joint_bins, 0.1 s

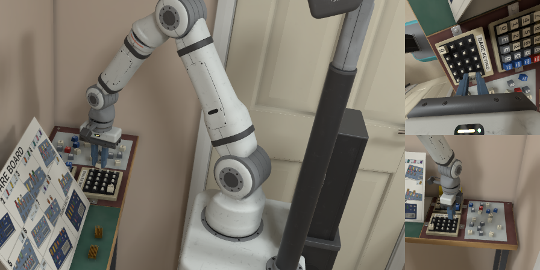R joints 25 29 119 0 31 -108, 471 -192 59, 0 0 -100, 99 -13 0, 17. Torso joints 535. Base. Camera 119 1109 977, 4 -86 -51, -98 -12 13

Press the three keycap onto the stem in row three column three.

126 127 133 128 124 120 0 128 128 128 128
